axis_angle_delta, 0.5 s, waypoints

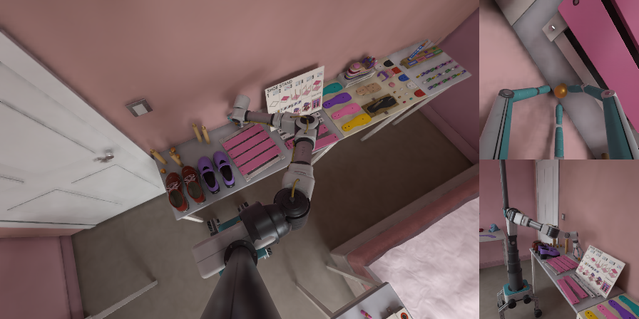R 681 -322 45, 27 0 -96, -48 86 -14, 44, tips 0 -28 199, 24 14 199, -24 14 199. Base. Camera 39 -34 1148, 32 -16 -93, -44 -90 0

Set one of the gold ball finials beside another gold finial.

position: 0.0 0.0 -1.7; rotation: 0.01 -0.95 0.30 0.1; gripper: 4.4; thumb: 0.0 0.0 0.0; index: 0.0 0.0 0.0; middle: 0.0 0.0 0.0
base: 0.0 0.0 0.0
